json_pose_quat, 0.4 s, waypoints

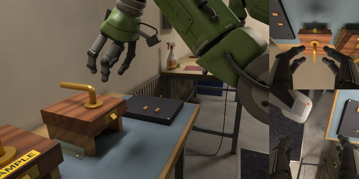R 344 -183 989, 3 12 -99, 88 47 8, 126, tips 18 -74 147, 18 74 147, -18 74 147, -18 -74 147. L 485 236 1065, 48 11 -87, -26 96 -2, 49, tips 18 32 146, 18 -33 146, -18 -32 146, -18 32 146. Base. Camera 112 502 1157, 69 -65 -31, -70 -71 -6
{"right": {"position": [0.344, -0.183, 0.989], "rotation": [0.016, -0.511, -0.857, -0.059], "gripper": 0.126, "thumb": [0.018, -0.074, 0.147], "index": [0.018, 0.074, 0.147], "middle": [-0.018, 0.074, 0.147], "ring": [-0.018, -0.074, 0.147]}, "left": {"position": [0.485, 0.236, 1.065], "rotation": [0.252, -0.131, 0.959, 0.024], "gripper": 0.049, "thumb": [0.018, 0.032, 0.146], "index": [0.018, -0.033, 0.146], "middle": [-0.018, -0.032, 0.146], "ring": [-0.018, 0.032, 0.146]}, "base": [0.000, 0.000, 0.000]}

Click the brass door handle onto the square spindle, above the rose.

{"left": {"position": [0.448, 0.226, 1.073], "rotation": [0.247, -0.131, 0.960, 0.025], "index": [0.018, -0.033, 0.147], "middle": [-0.018, -0.033, 0.146]}}
